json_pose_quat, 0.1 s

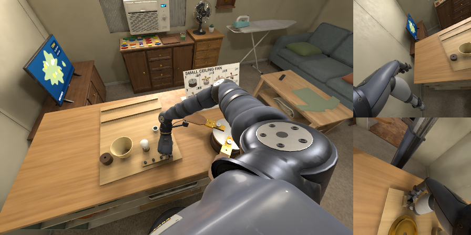R 388 -229 38, 0 -1 -100, -76 65 0, 6, tips 15 35 124, 24 53 125, 6 58 126, -10 40 60, -21 40 54. L 379 332 484, 0 0 -100, -100 0 0, 96, tips 15 12 123, 21 -106 124, 4 -106 125, -13 -107 122, -28 -104 102. Base. Head -40 50. Camera 109 -49 761, 49 -41 -77, -64 -77 0
{"right": {"position": [0.388, -0.229, 0.038], "rotation": [0.002, 0.417, -0.909, 0.002], "gripper": 0.006, "thumb": [0.015, 0.035, 0.124], "index": [0.024, 0.053, 0.125], "middle": [0.006, 0.058, 0.126], "ring": [-0.010, 0.040, 0.060], "little": [-0.021, 0.040, 0.054]}, "left": {"position": [0.379, 0.332, 0.484], "rotation": [0.000, 0.707, -0.707, 0.000], "gripper": 0.096, "thumb": [0.015, 0.012, 0.123], "index": [0.021, -0.106, 0.124], "middle": [0.004, -0.106, 0.125], "ring": [-0.013, -0.107, 0.122], "little": [-0.028, -0.104, 0.102]}, "base": [0.000, 0.000, 0.000], "head": [-0.695, 0.880]}

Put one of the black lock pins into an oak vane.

{"right": {"position": [0.388, -0.230, 0.057], "rotation": [0.002, 0.413, -0.911, 0.002], "gripper": 0.000, "thumb": [0.016, 0.047, 0.120], "index": [0.023, 0.049, 0.123], "middle": [0.005, 0.049, 0.122], "ring": [-0.010, 0.041, 0.058], "little": [-0.021, 0.041, 0.053]}, "left": {"position": [0.379, 0.331, 0.484]}, "head": [-0.694, 0.880]}
